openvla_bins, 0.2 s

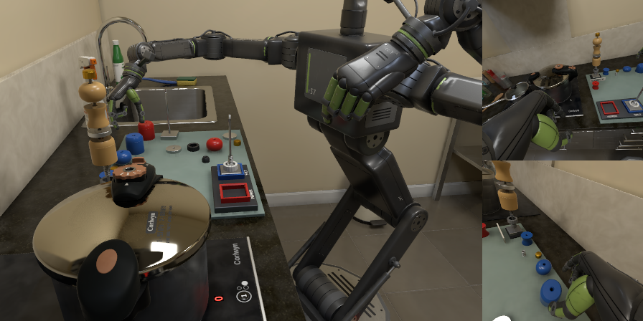R -339 -115 1106, 24 96 17, -78 30 -55, 43, tips 15 7 124, 15 86 126, 6 43 74, -10 40 66, -21 39 60. L 165 -75 617, -17 68 71, 90 -19 39, 14, tips 15 -27 124, 15 -67 126, 6 -43 74, -10 -40 66, -22 -39 60. Base. Camera 487, 0 -90 -44

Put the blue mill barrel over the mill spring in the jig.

128 133 130 128 128 128 113 128 128 128 128 128 128 128 128 128 128 128 128 128 128 128 138 126 113 129 127 128 37 128 128 128 128 128 128 128 128 128 128 128 128 128 128 128 128 128 128
